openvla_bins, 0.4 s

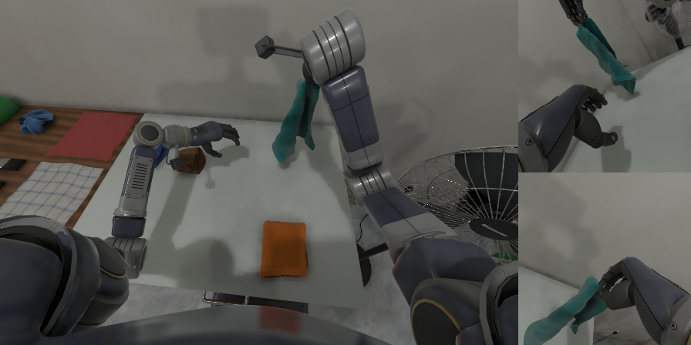R 128 -227 487, 8 24 97, 25 -95 22, 0, tips 16 44 121, 20 60 125, 4 56 125, -13 54 121, -28 55 110. L -107 -82 651, 40 32 86, -80 58 16, 60, tips 14 -10 125, 21 -84 126, 4 -84 125, -13 -85 122, -28 -86 109. Base. Head 5 57. Camera 1432, 0 -54 -84

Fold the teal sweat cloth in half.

125 120 103 138 131 126 0 128 128 128 128 128 128 128 128 128 128 128 128 128 128 128 126 129 126 130 131 124 160 128 128 128 128 128 128 128 128 128 128 128 128 128 128 128 128 128 128 128 128
